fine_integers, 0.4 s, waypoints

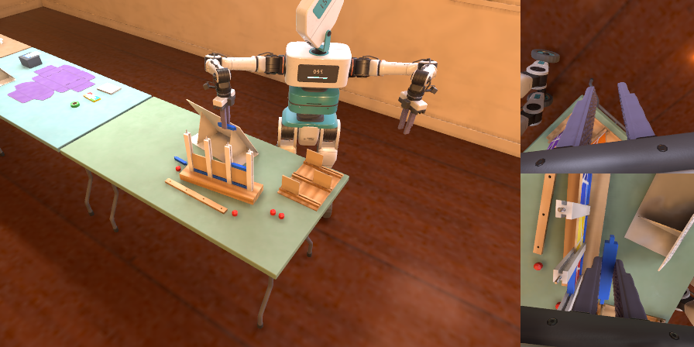R 422 -441 336, 0 0 -100, -93 36 0, 17. L 430 399 362, 0 0 -100, 92 40 0, 32. Base. Camera 1883 -180 1334, -75 -5 -66, -7 100 1
42232,-44097,33616,17774,-25884,70,1675,42989,39929,36219,17245,26256,-31,3175,0,0,0

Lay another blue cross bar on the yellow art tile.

46898,-46778,33938,17772,-25885,70,0,42988,39932,36220,17244,26256,-30,3175,3,-1,-3
